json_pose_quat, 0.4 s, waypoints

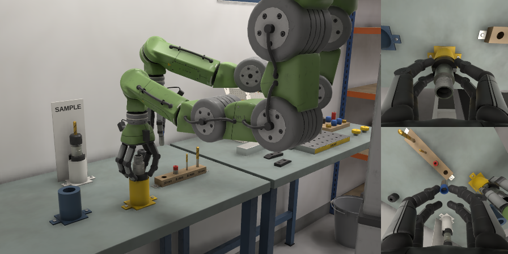R 570 -104 1038, 0 0 -100, -43 90 0, 14, tips 18 -15 147, 18 15 147, -18 13 146, -18 -13 146. L 529 50 957, 0 0 -100, -34 -94 0, 38, tips 19 26 147, 18 -28 147, -18 -27 146, -18 26 146. Base. Camera -98 909 1362, 46 -85 -25, -88 -47 1
{"right": {"position": [0.570, -0.104, 1.038], "rotation": [0.001, -0.218, 0.976, 0.000], "gripper": 0.014, "thumb": [0.018, -0.015, 0.147], "index": [0.018, 0.015, 0.147], "middle": [-0.018, 0.013, 0.146], "ring": [-0.018, -0.013, 0.146]}, "left": {"position": [0.529, 0.050, 0.957], "rotation": [0.002, 0.985, -0.171, 0.000], "gripper": 0.038, "thumb": [0.019, 0.026, 0.147], "index": [0.018, -0.028, 0.147], "middle": [-0.018, -0.027, 0.146], "ring": [-0.018, 0.026, 0.146]}, "base": [0.000, 0.000, 0.000]}

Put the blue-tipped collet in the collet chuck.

{"right": {"position": [0.569, -0.102, 1.039], "gripper": 0.010, "thumb": [0.018, -0.013, 0.146], "index": [0.018, 0.012, 0.146], "middle": [-0.018, 0.012, 0.146]}, "left": {"position": [0.529, 0.053, 1.026], "rotation": [0.002, 0.995, -0.097, 0.002], "gripper": 0.053, "thumb": [0.019, 0.036, 0.147], "index": [0.018, -0.037, 0.147], "middle": [-0.018, -0.037, 0.146], "ring": [-0.018, 0.036, 0.146]}}
